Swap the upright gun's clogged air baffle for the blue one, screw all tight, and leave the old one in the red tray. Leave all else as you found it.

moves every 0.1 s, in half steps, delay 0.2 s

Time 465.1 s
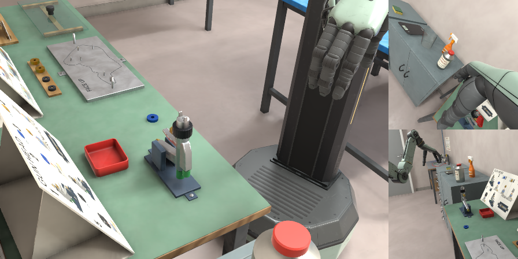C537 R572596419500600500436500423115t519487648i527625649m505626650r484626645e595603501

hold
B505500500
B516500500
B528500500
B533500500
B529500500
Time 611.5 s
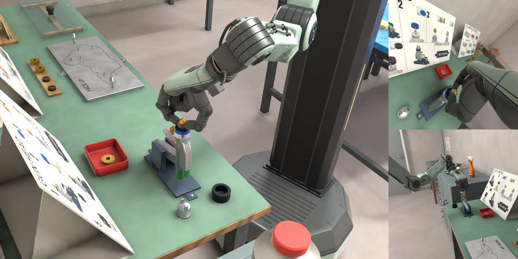C537 R500647447500600500418500557006t523537628i525570630m508554576r487552567e566614508

hold
hold
Rt500504499i501496498
R501500499500498500500t500499500i500499500
Ri500501500
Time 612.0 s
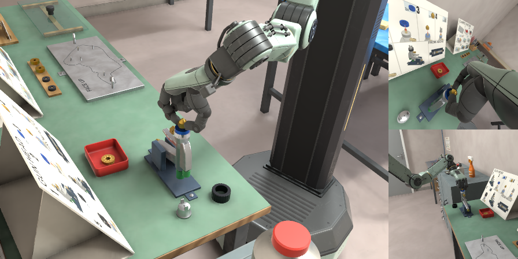C537 R500647447500600500422500563006t523537628i525570630m508554576r487552567e565612505

hold
R501500499499498499500t500499500i500501500
R500500500500494500500t500498500i500501500
R500500500500478500500t500495500i499505500m500500501r500500501
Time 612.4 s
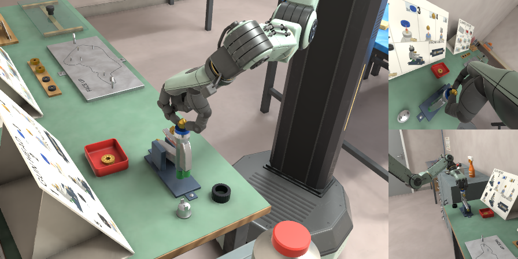C537 R500647447500600500422500562008t523536628i525572630m508554576r487552567e565612505

R500500500500456500500t500497500i499508500m500499506r500498505
R497500500500436500500t500499500i499506500m500500507r500497508
R497500500500424500500i499502500m500500507r500497508
R497500500500420500500t499501500m500500507r500499506
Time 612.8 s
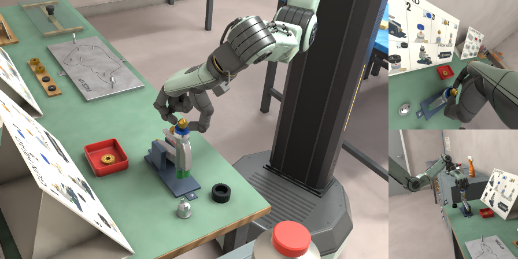C537 R500647447500600500409500541015t523532628i524579630m508553580r487550571e567615509

R497500500497420500500m500499506r500500504
R497500500497422500500
R497500500499424501500
R497500500497424500500r500500501
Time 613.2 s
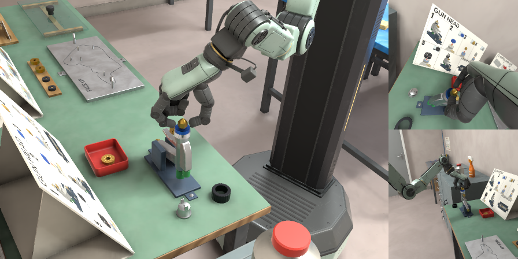C537 R499647447500600501402500481014t522533629i523579630m508552588r487548579e570624522

R499500499499426499500
R499500499499428499500
R499498499499430499500
R497498497499428499500
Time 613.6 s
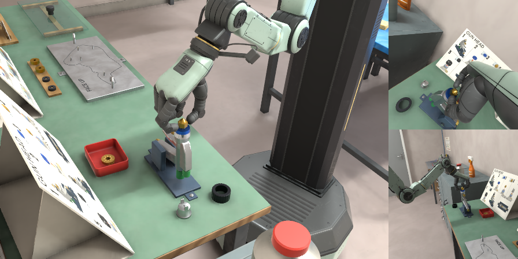C537 R499648446500600501428500431014t522533628i523579630m508552589r487548580e568627530

R497500497499428499500
R499500499499426499500
R500500497499426499500
R500500497500424497500
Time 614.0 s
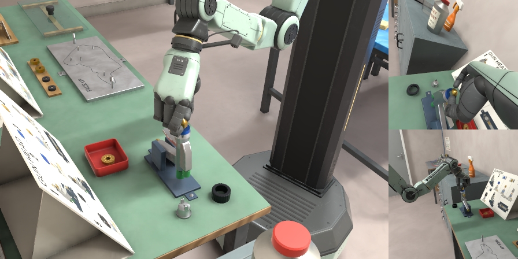C537 R499647446499600501475500403014t522533628i523579630m508552589r487548580e561624531

R500498500500420497500
R501498499500418497500
R501498499500416497500
R500498500500424497500
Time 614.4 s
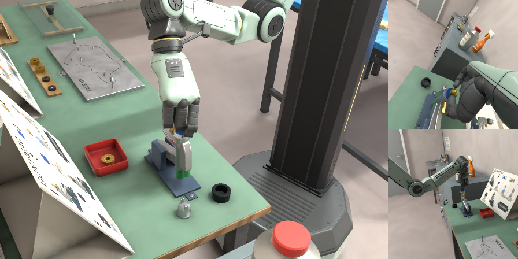C537 R499648445499600500535500406014t522533628i523579630m508552589r487548580e549617526

R500498500500440497500
R503498500501458499500
hold
hold
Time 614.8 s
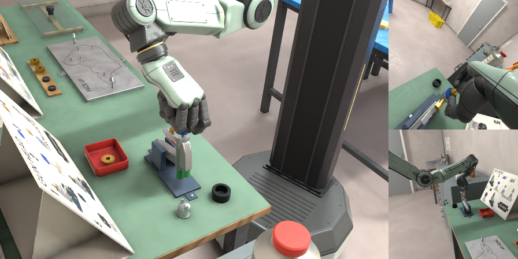C537 R500648445500600499577500436014t522533628i523579630m508552589r487548580e538604517

R500498500500500500500
hold
hold
Rt500503500i500497500
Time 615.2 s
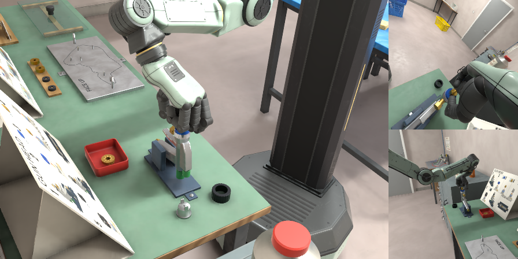C537 R500647445500600500580500440014t522533628i523579630m508552589r487548580e537601515

Rt500505500i500496500
R499500501500502500500i500496500
Rt500498500i500495500
Ri500495500
R501500499i500495500
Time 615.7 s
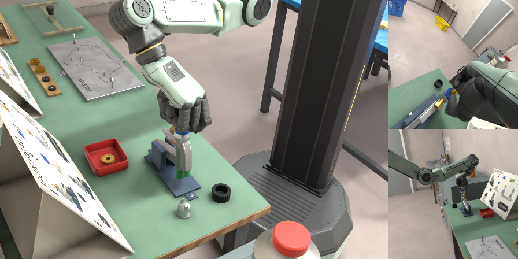C537 R500647445500600500580500440009t522537629i524576630m508552589r487548580e537601515

R501500499500502500500i500498500
R500500500500504500500t500502499i500499499r500500499
R499500501500518500500t501506498i501497498m500500497r500500497
R499500501500538500500t501508497i501494496m500500496r500500496
